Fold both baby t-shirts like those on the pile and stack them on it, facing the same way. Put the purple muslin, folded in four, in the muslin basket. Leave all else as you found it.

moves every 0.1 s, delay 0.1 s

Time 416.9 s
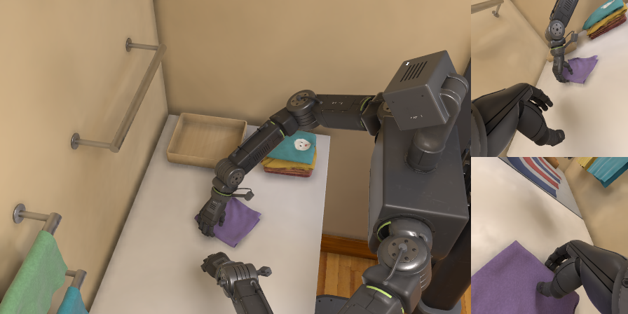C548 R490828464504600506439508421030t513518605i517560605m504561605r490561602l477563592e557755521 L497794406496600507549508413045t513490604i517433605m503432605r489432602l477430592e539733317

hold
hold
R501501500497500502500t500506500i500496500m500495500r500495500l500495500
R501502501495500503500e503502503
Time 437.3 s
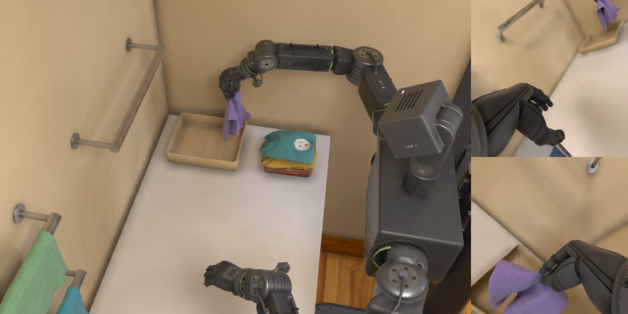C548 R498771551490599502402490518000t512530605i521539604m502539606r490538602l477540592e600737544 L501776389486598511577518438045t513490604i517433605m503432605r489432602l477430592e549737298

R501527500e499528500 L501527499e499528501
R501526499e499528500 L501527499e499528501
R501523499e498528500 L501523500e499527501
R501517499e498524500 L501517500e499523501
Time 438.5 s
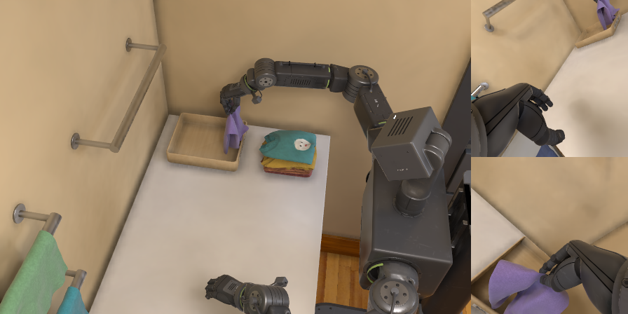C548 R498784551490599502402490518000t512530605i521539604m502539606r490538602l477540592e600750544 L500789389486598511577518439045t513490604i517433605m503432605r489432602l477430592e549751298

R498505500
R496508501
R494509501
R493510502
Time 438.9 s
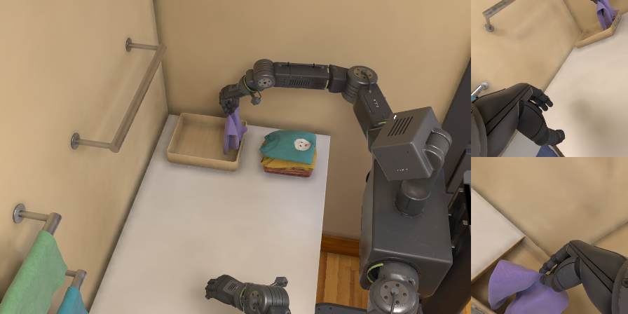C548 R497786551490599502402490518000t512530605i521539604m502539606r490538602l477540592e599751544 L501789389486598511577518439045t513490604i517433605m503432605r489432602l477430592e549751298

R491512501
R490513502
R488514502501501501500
R487515502501501502500
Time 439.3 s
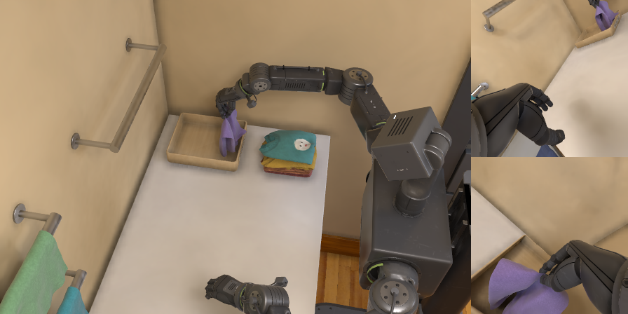C548 R493790552490599502402490518000t512530605i521539604m502539606r490538602l477540592e595753544 L501789389486598511577518439045t513490604i517433605m503432605r489432602l477430592e549751298

R485516503
R484517503501500502500
R483518503501500502500
R482519503501500503500
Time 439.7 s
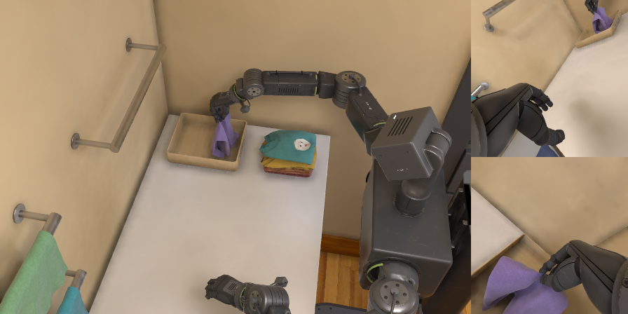C548 R488796553488599502402488519000t512530605i521539604m502539606r490538602l477540592e590755542 L501789389486598511577518439045t513490604i517433605m503432605r489432602l477430592e549751298

R481518503501500503500
R481518503501500504500
R481518503501500504500
R481518503501500504500
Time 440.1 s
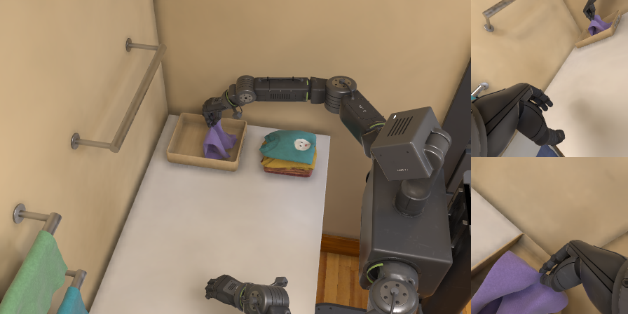C548 R481803554485599503403484518000t512530605i521539604m502539606r490538602l477540592e583759540 L501789389486598511577518439045t513490604i517433605m503432605r489432602l477430592e549751298

R482518503501500504500
R482517503501500504500
R483516503
R484515503501500503500
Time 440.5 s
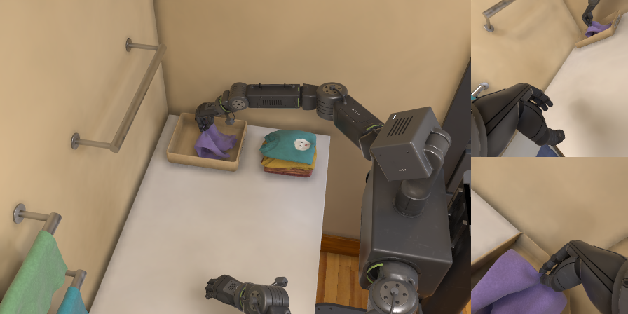C548 R474810556480598503404480518000t512530605i521539604m502539606r490538602l477540592e577763537 L501789389486598511577518439045t513490604i517433605m503432605r489432602l477430592e549751298

R485515503501500503500
R486514502501501504500
R488513502
R489511502501500503500
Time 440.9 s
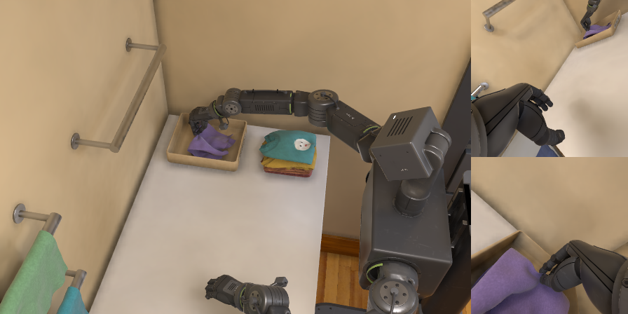C548 R468815557477597504404477518000t512530605i521539604m502539606r490538602l477540592e571766533 L500789389486598511577518439045t513490604i517433605m503432605r489432602l477430592e549751298

R491509502
R494506500
hold
hold
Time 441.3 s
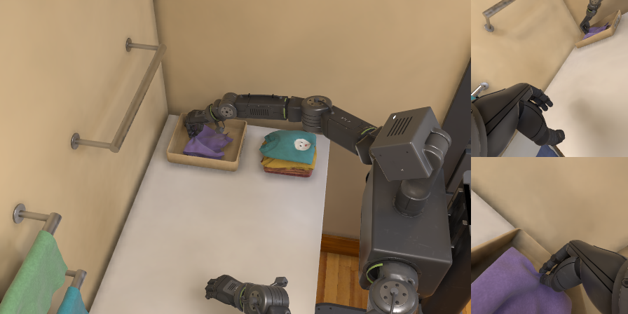C548 R465819557475597504405475518000t512530605i521539604m502539606r490538602l477540592e567768530 L500789389486598511577518439045t513490604i517433605m503432605r489432602l477430592e549751298

hold
R500501500
R499504500
R498507500
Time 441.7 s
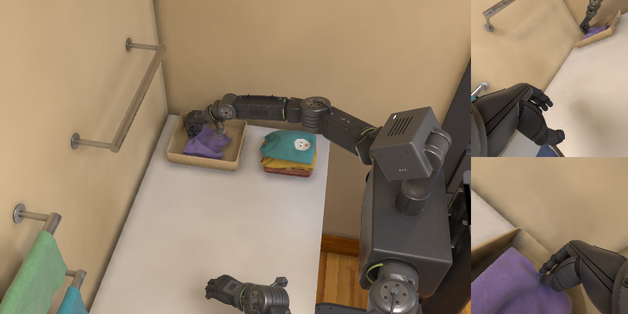C548 R464819558475597505405475518000t512530605i521539604m502539606r490538602l477540592e567769529 L501789389486598511577518439045t513490604i517433605m503432605r489432602l477430592e549751298

R499509500500501499500
R500509500
R501509499500500498500
R502509499
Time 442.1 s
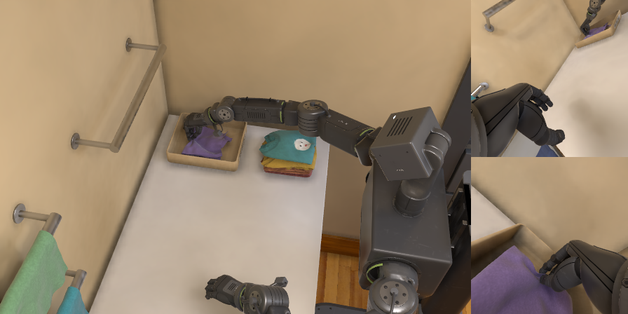C548 R463823558476597505405476518000t512530605i521539604m502539606r490538602l477540592e564770527 L500789389486598511577518439045t513490604i517433605m503432605r489432602l477430592e549751298

R503508499
hold
R502501499
hold
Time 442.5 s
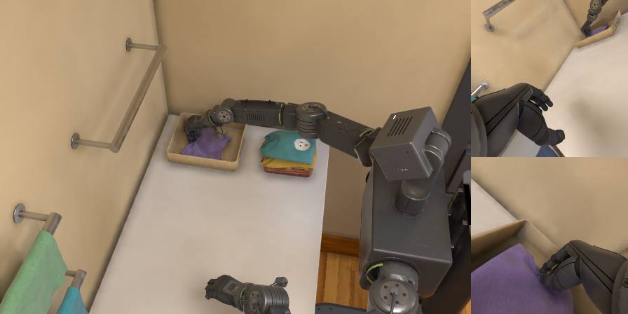C548 R464825558477597505404477518000t512530605i521539604m502539605r490538602l477540592e564771527 L501789389486598511577518439045t513490604i517433605m503432605r489432602l477430592e549751298

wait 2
R502499499500500499500t502513495i496495498m501499499r499504501l499503500
Rt501502498i497506500m501509500r499512502l499511501
Rt500493500i498515501m501515500r499517501l499516501
Rt501491501i500515501m500515500r501512500l500512500
Rt500491501i500513500m501511500r501507499l501506499
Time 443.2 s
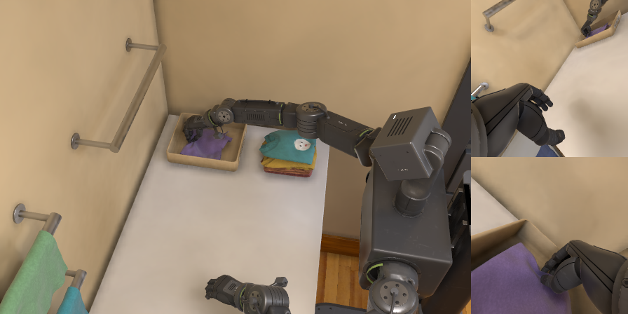C548 R464825558478597504404478518009t512528604i518549605m503549605r488551603l475553593e564771527 L500789389486598511577518439045t513490604i517433605m503432605r489432602l477430592e549751298

R501498499500501500500i500505500m500505500r501504499l501504499
R502498499t500499500
R502495499500500499500
R503493499
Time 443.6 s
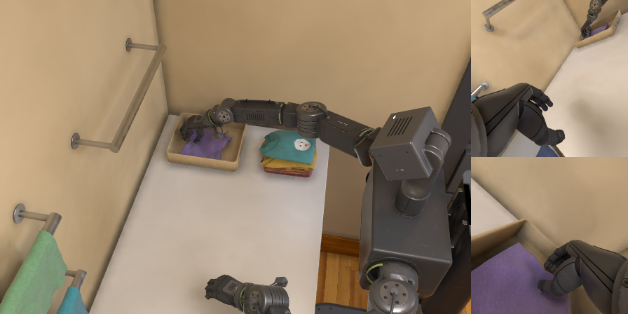C548 R464825558478597505404478519022t513522605i518557606m503557605r490557602l476558592e564771527 L500789389486598511577518439045t513490604i517433605m503432605r489432602l477430592e549751298

R503490499499500498500e500491503
R504488499499500498500
R505483498499500497500
R507480497499500497500
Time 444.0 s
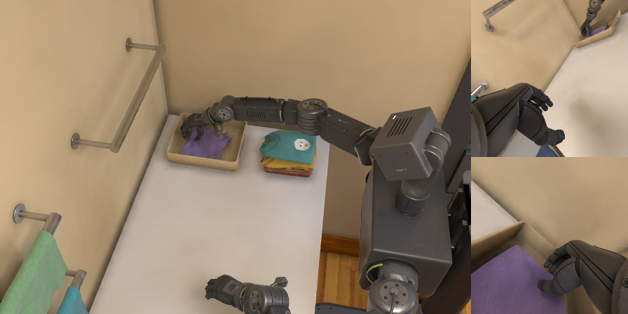C548 R465822557480598504404480519022t513522605i518557606m503557605r490557602l476558592e565767529 L500789389486598511577518439045t513490604i517433605m503432605r489432602l477430592e549751298

R510475497499500497500
R512473496499500497500
R514472495500500496500
R515473494499500496500
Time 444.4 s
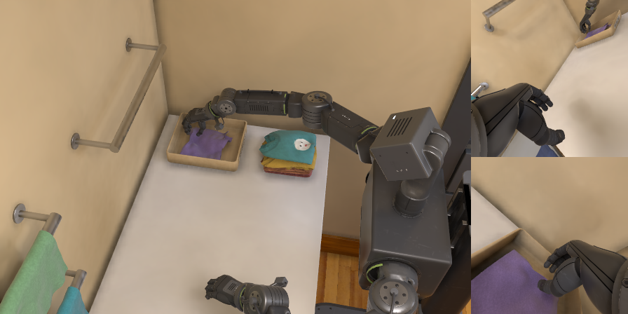C548 R468813556484599503403484519022t513522605i518557606m503557605r490557602l476558592e570763533 L501789389486598511577518438045t513490604i517433605m503432605r489432602l477430592e549751298

R516474494499500495500
R517475493499500495500
R519475492499500495500
R521475491498500495500
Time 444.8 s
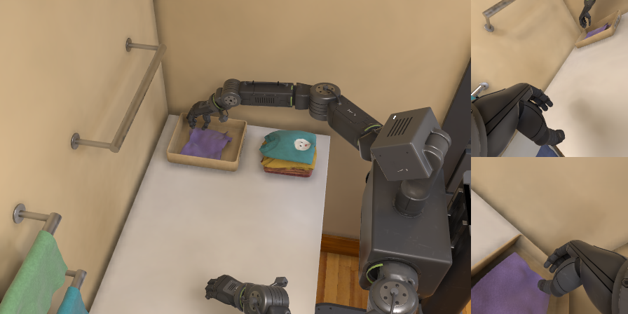C548 R474805554490599503402489519022t513522605i518557606m503557605r490557602l476558592e576758537 L500789389486598511577518439045t513490604i517433605m503432605r489432602l477430592e549751298

R524475489498500494500
R526475488498499494500
R528475487499499494500
R527477488499500494500
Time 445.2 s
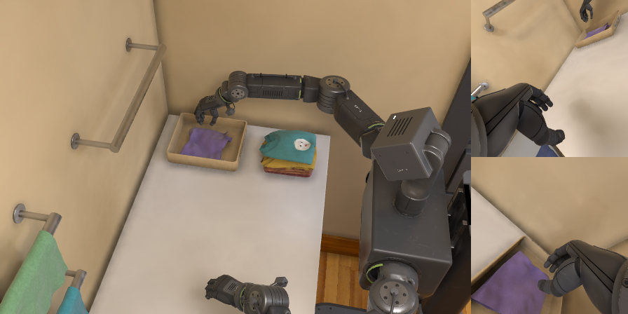C548 R482796551496600501402496519022t513522605i518557606m503557605r490557602l476558592e583754540 L501789389486598511577518438045t513490604i517433605m503432605r489432602l477430592e549751298

R520483491499500496500
hold
hold
hold
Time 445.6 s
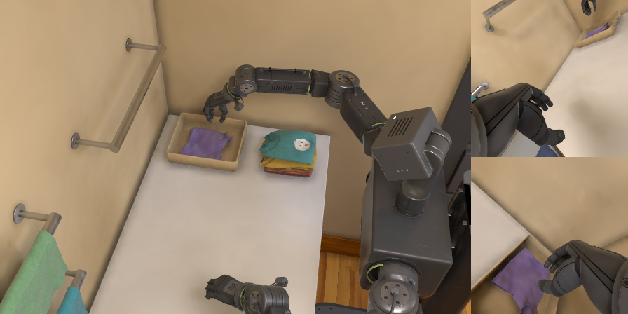C548 R488791548500600500402500519022t513522605i518557606m503557605r490557602l476558592e586753541 L501789389486598511577518439045t513490604i517433605m503432605r489432602l477430592e549751298

hold
R505497495500499500500t500498500i500502500m500502500r500502500l500502500
R510494490t500492500i500507500m500507500r500508500l500508500
R514492485500498500500t500487500i500513500m500513500r500513500l500513500
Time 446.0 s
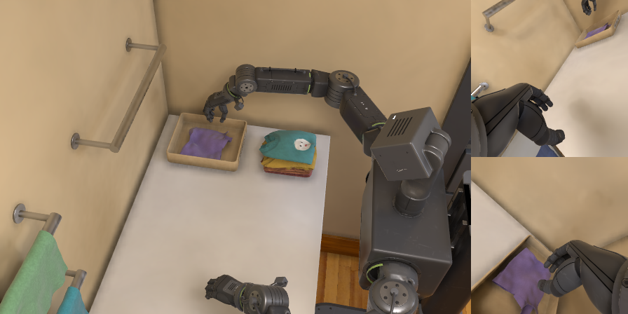C548 R489791547500600500402500519024t513521605i518558606m503558605r490558602l476560592e587752542 L500789389486598511577518438045t513490604i517433605m503432605r489432602l477430592e549751298

R516490482t500483500i500516500m500515500r500515500l501514500
R518490480500498500500t500482500i500517500m501517500r500516500l501513498
R519489479500498500500t500483500i500514500m501517500r500515500l501512496
R519489479499497500500t500485498i500513498m500515499r500513500l500512495
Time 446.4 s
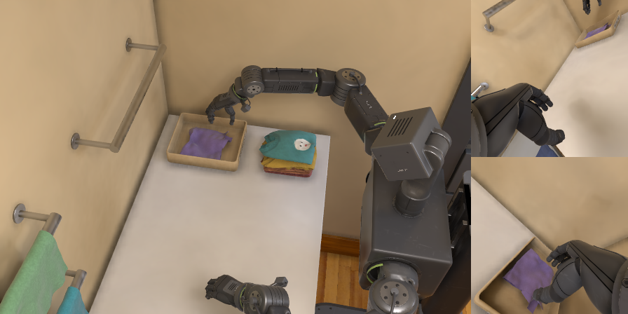C548 R495788541500600501401500517064t512501605i518578606m503577606r490577602l477578591e593751543 L501789389486598511577518439045t513490604i517433605m503432605r489432602l477430592e549751298

R518489480i500509498
R516491482499498500500m500504500r500506500
R513492485500498500500
R509495490
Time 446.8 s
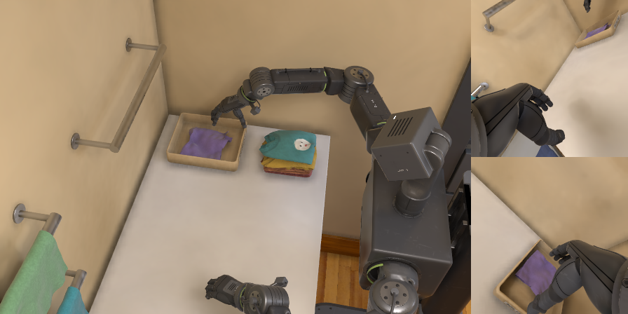C548 R501784535500600500401500514080t512490603i518589604m503589605r490589602l477586587e598750544 L501789389486598511577518438045t513490604i517433605m503432605r489432602l477430592e549751298

hold
hold
hold
hold
hold
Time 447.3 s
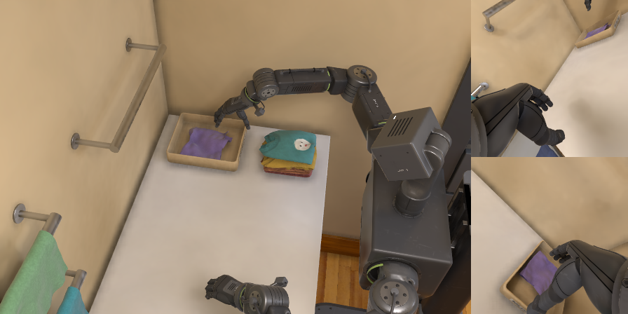C548 R502784533500600500401500513080t512489603i518590604m504589605r490590602l477587586e599750544 L501789389486598511577518439045t513490604i517433605m503432605r489432602l477430592e549751298

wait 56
R501497496500503500500
R501496493501506500500
R500494490501508499500e493496500
R500494489501510499500
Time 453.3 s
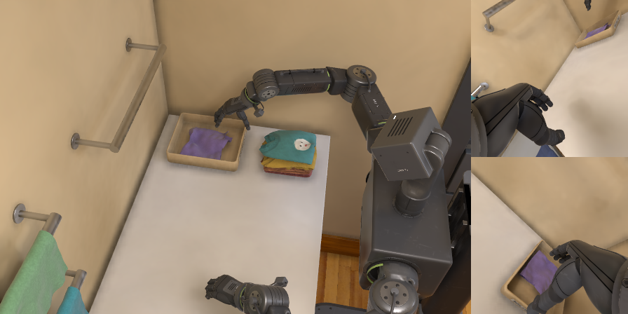C548 R502783531500600501402500519080t512489603i518590604m504589605r490590602l477587586e598750544 L501789389486598511577518439045t513490604i517433605m503432605r489432602l477430592e549751298

R500493488501511499500
R501493487502512499500
R500492486502513499500
R500491486502513499500
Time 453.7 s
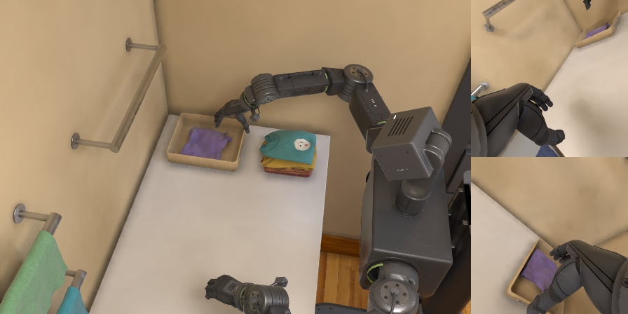C548 R502780527502600502405501533080t512489603i518590604m504589605r490590602l477587586e594749544 L501789389486598511577518439045t513490604i517433605m503432605r489432602l477430592e549751298

R500491485502513499500e484495497 Le499499500
R500492485502512499500e485484496 Le499498500
R500493485502512499500e488472496
R501493487502511499500e490465495
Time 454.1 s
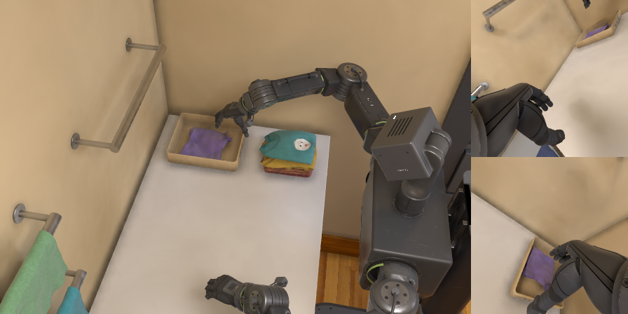C548 R502778522503600504412501547080t512489603i518590604m504589605r490590602l477587586e589744542 L500789389486598511577518439045t513490604i517433605m503432605r489432602l477430592e549750298

R501493489502510499500e490467494
R501494492501509500500e492473494
R501496495501506500500e494481495
hold
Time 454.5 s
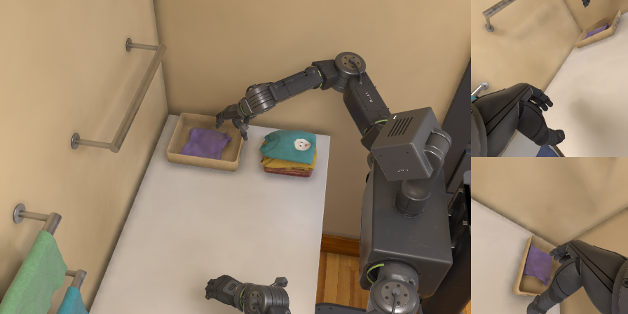C548 R502776519504600505417500556080t512489603i518590604m504589605r490590602l477587586e587734540 L501789389486598511577518439045t513490604i517433605m503432605r489432602l477430592e549750298

hold
hold
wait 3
R501500501
hold
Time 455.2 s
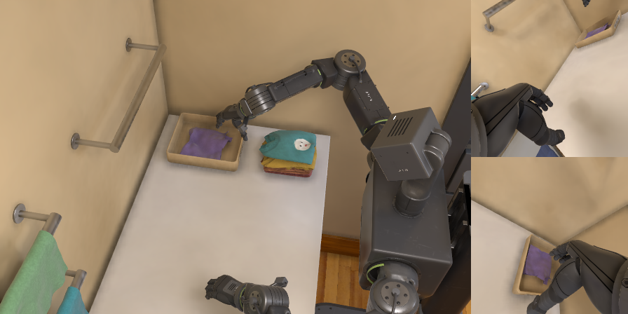C548 R502776519504600506418500557080t512489603i518590604m504589605r490590602l477587586e586733540 L500789389486598511577518439045t513490604i517433605m503432605r489432602l477430592e549750298

hold
hold
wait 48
R502499492500498500500 Lt500503500i500496500m500496500r500496500l500496500
R502498484500497501500e496492497 Lt500509500i500490500m500491500r500491500l500492499
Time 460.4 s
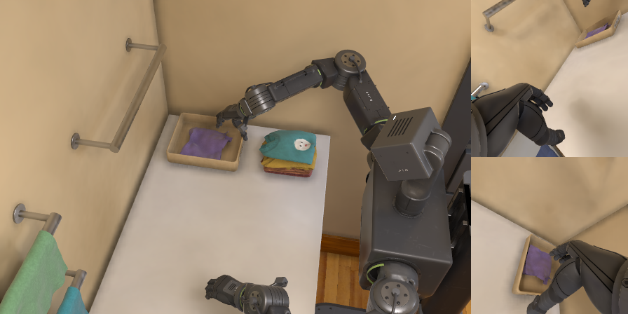C548 R502776519504600506417500556080t512489603i518590604m504589605r490590602l477587586e586733540 L500789389486598511577518439046t513490604i517432605m503431605r489431602l477429592e549750298

R502498477499495502500e497487496 Lt500514500i500486500m500486500r500486500l500489497
R502497473499494502500e496484495 Lt500516499i500487500m500484500r500486500l500488495
R503497470499493502500e495484494 Lt500513499i500491500m500487500r500487499l500492496
R503497467499493502500e493483493 Li500493499r500493499l499494497
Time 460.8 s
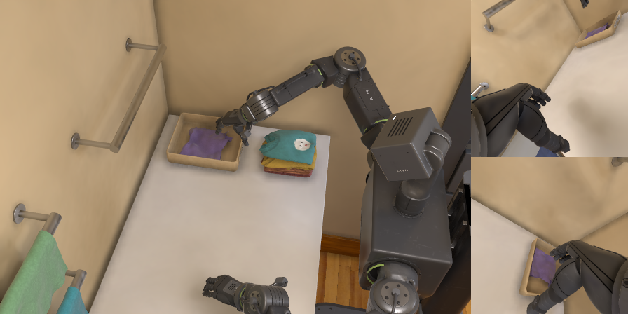C548 R502775510502600505414499551080t512489603i518590604m504589605r490590602l477587586e585728539 L501789389486598511577518439080t513508604i518415605m503413605r489414603l477415587e549750298

R503497466499492503500e492486493 Lr500496500
R503497465499492503500 Ll500498499
R503497464499492503500
R503497463499492503500
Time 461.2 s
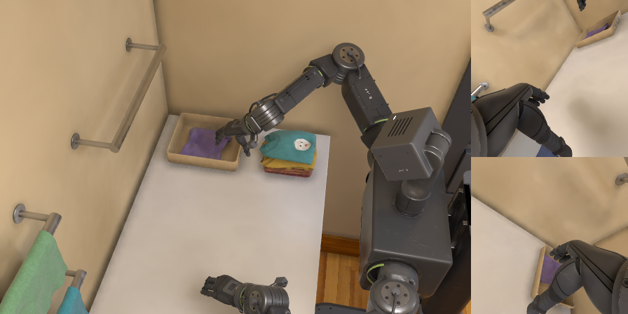C548 R503775498498600504409496542080t512489603i518590604m504589605r490590602l477587586e582724536 L501789389486598511577518439080t512511603i518411604m503410605r489410602l476412586e549750298

R503497464499492503500
R504498466499492502500
R503498468499492502500e487492491
R503498470499493502500
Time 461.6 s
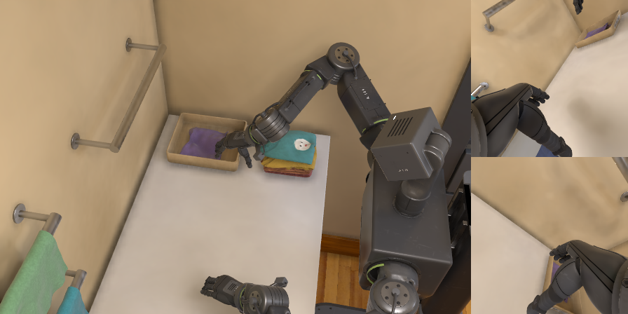C548 R504774485495600503406494533080t512489603i518590604m504589605r490590602l477587586e578722534 L500789389486598511577518439080t512511603i518411604m503410605r489410602l477412586e549750298

R503497473499494502500
R503498477499495502500
R502498486
R501499493
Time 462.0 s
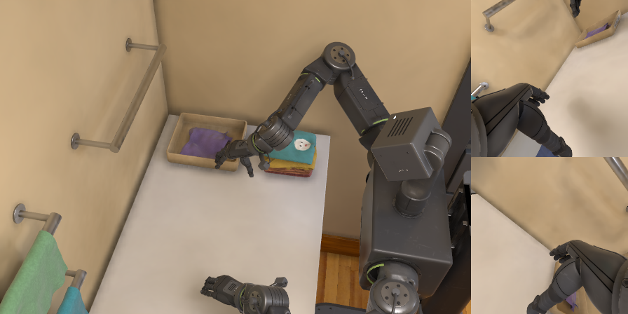C548 R504773477492600502404492527080t512489603i518590604m504589605r490590602l477587586e574720531 L500789389486598511577518439080t512511603i518411604m503410605r489410602l477412586e549750298

hold
hold
hold
hold
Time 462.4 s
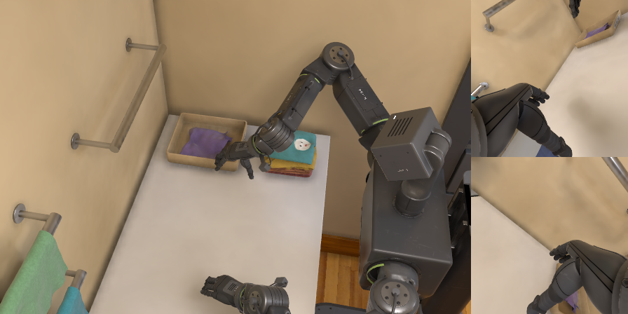C548 R504773476492600502404492527080t512489603i518590604m504589605r490590602l477587586e574720531 L500789389486598511577518439080t512511603i518411604m503410605r489410602l477412586e549750298

hold
hold
hold
hold
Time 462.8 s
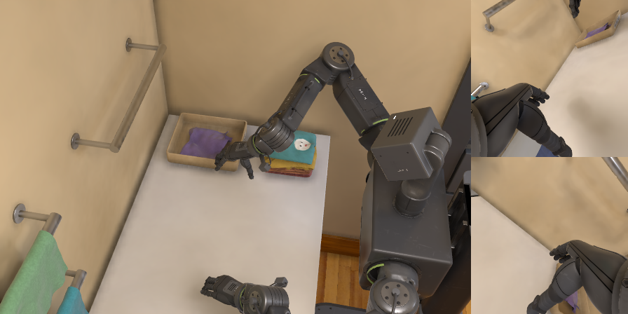C548 R504773476492600502404492527080t512489603i518590604m504589605r490590602l477587586e574720531 L500789389486598511577518439080t512511603i518411604m503410605r489410602l477412586e549750298

hold
hold
hold
hold
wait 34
done
